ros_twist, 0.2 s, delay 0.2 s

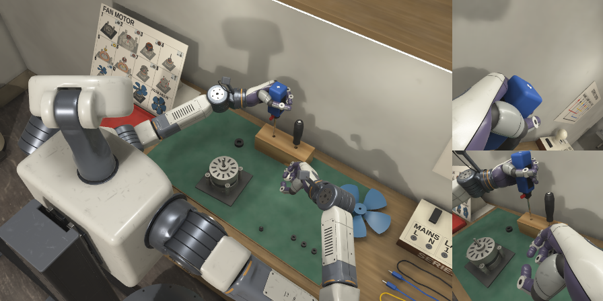R 455 -196 982, -24 66 -71, 94 35 0, 4, tips 17 33 106, 18 61 108, 6 43 74, -10 40 66, -22 39 59. L 651 -92 1070, -4 -100 -7, -98 5 -21, 0, tips 18 -32 125, 18 -49 117, 4 -35 111, -10 -40 113, -27 -53 108. Base. Camera -198 -523 2085, 47 38 -80, 60 -80 -2

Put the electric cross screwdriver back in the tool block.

right_twist: {linear: {x: 0.000, y: 0.000, z: 0.000}, angular: {x: 0.00, y: 0.00, z: 0.00}}
right_gripper: {position: 0.005}
right_thumb: {thumb_x: 0.000, thumb_y: 0.000, thumb_z: 0.000}
right_index: {index_x: 0.000, index_y: 0.000, index_z: 0.000}
right_middle: {middle_x: 0.000, middle_y: 0.000, middle_z: 0.000}
right_ring: {ring_x: 0.000, ring_y: 0.000, ring_z: 0.000}
right_little: {little_x: 0.000, little_y: 0.000, little_z: 0.000}
left_twist: {linear: {x: -0.002, y: 0.003, z: -0.022}, angular: {x: 0.00, y: 0.00, z: 0.00}}
left_gripper: {position: 0.000}
left_thumb: {thumb_x: 0.000, thumb_y: 0.000, thumb_z: 0.000}
left_index: {index_x: 0.000, index_y: 0.000, index_z: 0.000}
left_middle: {middle_x: 0.000, middle_y: 0.000, middle_z: 0.000}
left_ring: {ring_x: 0.000, ring_y: 0.000, ring_z: 0.000}
left_little: {little_x: 0.000, little_y: 0.000, little_z: 0.000}
cmd_vel: {linear: {x: 0.000, y: 0.000}, angular: {z: 0.00}}
